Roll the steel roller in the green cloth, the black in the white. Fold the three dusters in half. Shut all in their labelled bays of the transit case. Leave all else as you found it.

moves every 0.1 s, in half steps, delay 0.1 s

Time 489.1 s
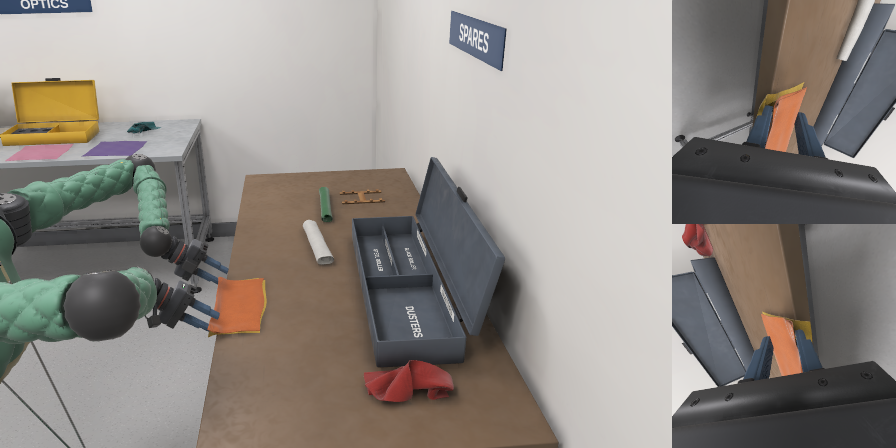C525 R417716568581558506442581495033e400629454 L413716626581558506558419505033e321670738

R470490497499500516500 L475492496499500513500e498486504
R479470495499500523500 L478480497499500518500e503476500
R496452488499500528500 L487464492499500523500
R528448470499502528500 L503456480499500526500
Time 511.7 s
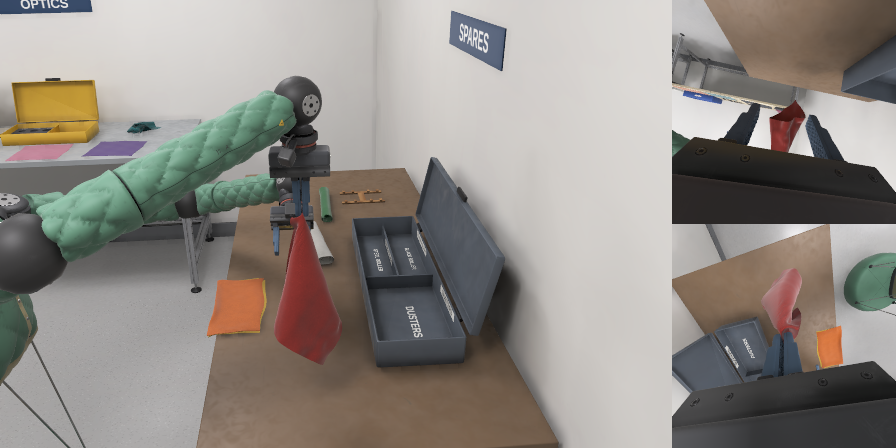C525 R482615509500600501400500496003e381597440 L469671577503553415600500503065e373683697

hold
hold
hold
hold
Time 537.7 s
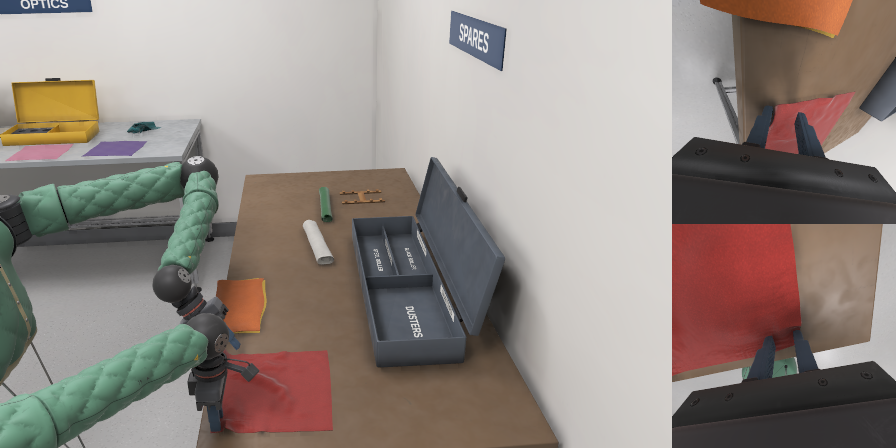C525 R434722484499600500505500400027e357648386 L434718540558581489582443504033e391651670

R500468500500504500500 L484490502
R503456500500510500500 L481488501501498502500
R508456501500520500500 L484482502502498506500
R514462502499528498506e514484512 L490476503505496511500
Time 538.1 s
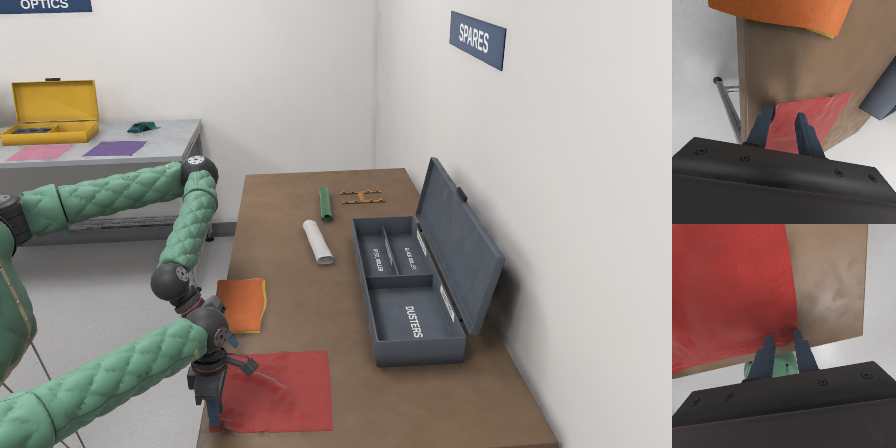C525 R435716484499600500501500400027e357646386 L431717540557582490582443504033e391649670

R516468501500534500500 L495474504508494514500
R516470501500536500500 L497474502508494514500
R516474501500536500500 L499478506508496514500
R518474501499534498500 L504474505508496514500
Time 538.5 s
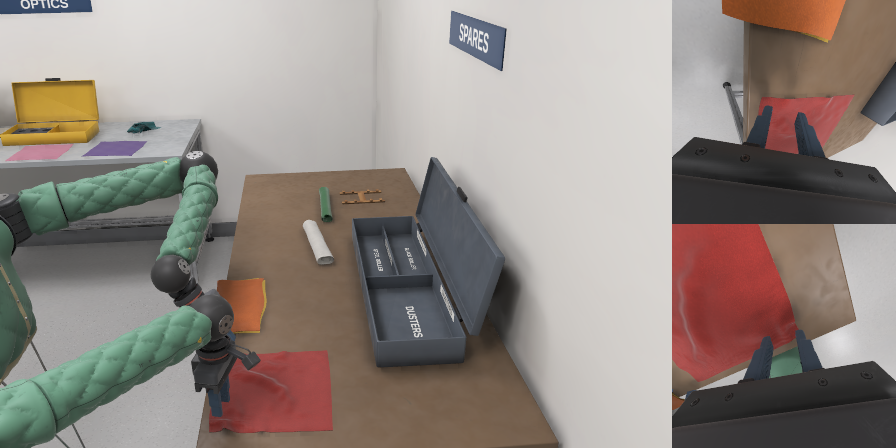C525 R438711484499600500479500402033e358644387 L430713540550586495587450504033e391645667

R518476501500534500500 L508474504506496515500
R518478501500534500500e516488515 L511474502505498516500
R518478501500536500500 L518478501503498515500
R520478503499536498500 L524480502502498516500
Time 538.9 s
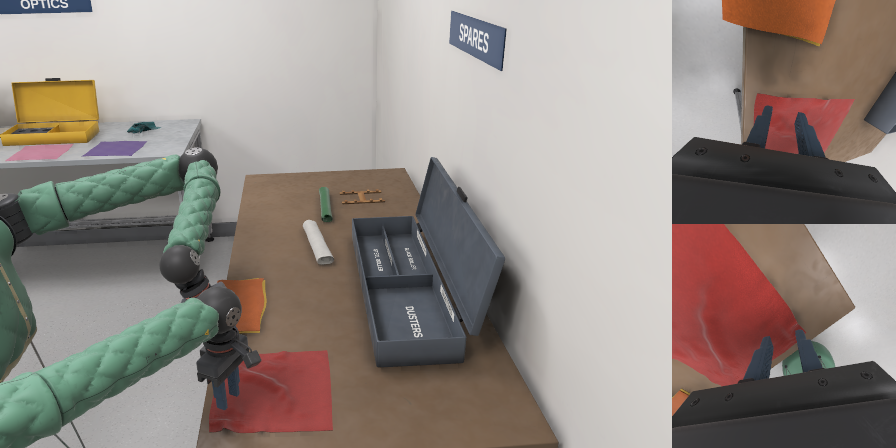C525 R442707484499600501455500410033e359642389 L432708541540592500592460504033e392642665

R520482503500534500500 L528482501501500514500
R521484502500534500500 L530484500499500513500
R520486500500534500500 L530484500499500513500
R520486503499536498500 L531484502499500513500
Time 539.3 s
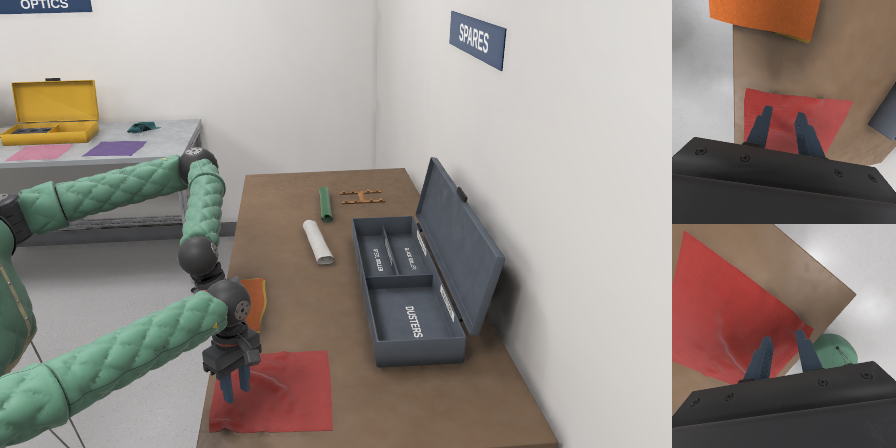C525 R447703484500600501434500425033e361640391 L439705541530595501595470504033e393642663

R521486502500536500500e520492520 L531484502499500513500e509504481
R521484502500534500500 L530484500499500513500
R521484502500534500500 L530484500499500513500
R520486503499534498500 L530484500499500513500
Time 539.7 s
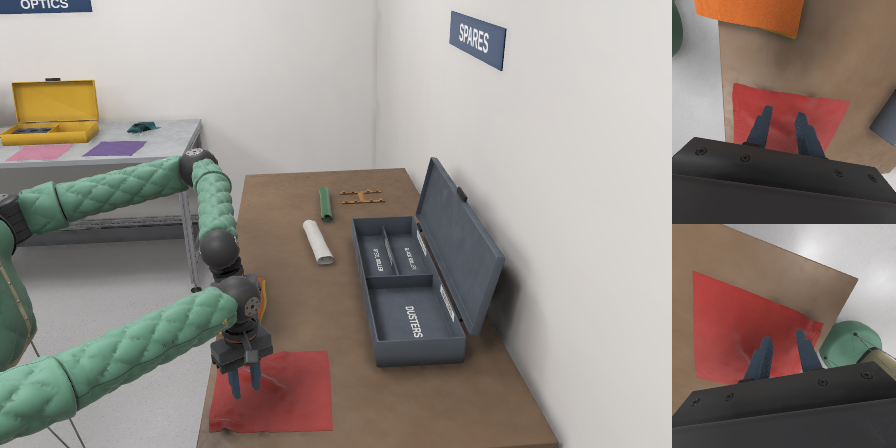C525 R452701484500600501417500444033e364638393 L446702541520598501598480505033e394641660

R522486503499536498500 L533484501499500513500
R522486503500536500500 L530484500499500513500
R521486502500536500500e522494523 L530484500499500513500
R521486502500534500500 L530482500498500511500
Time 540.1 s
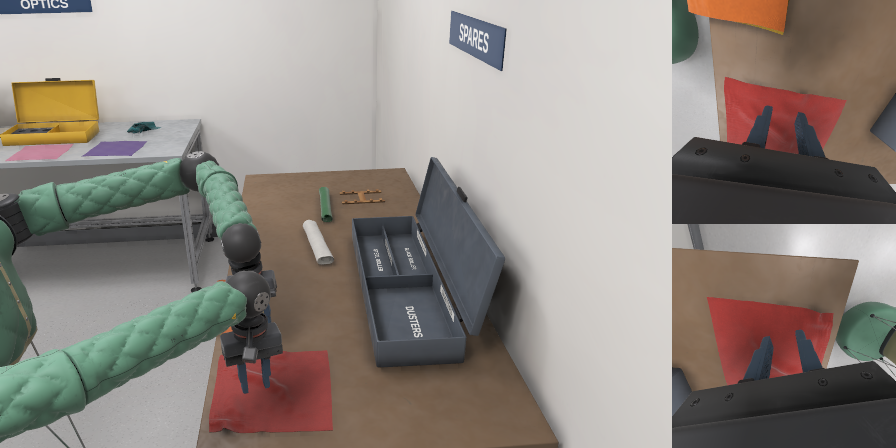C525 R457699484500600500405500467033e366637396 L452700541510599501599490505033e395643656

R518486501500530500500 L528484501498500511500
R514488502500528500500 L523486501500500510500
R510490503499520498500 L516490501499500506500
R507492502499512498500 L508492501500500503500e506502481
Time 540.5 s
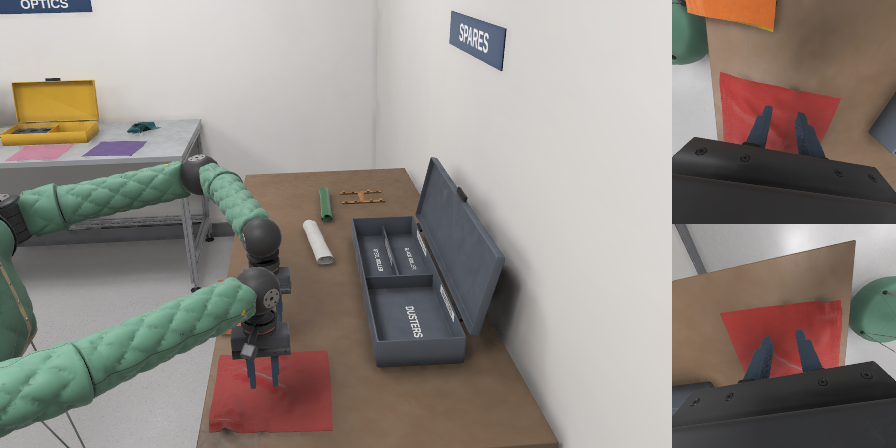C525 R461697484500600501401500490033e368635398 L459697540502600500600498504033e397644652

L502494503
R500496503500502500500
hold
hold
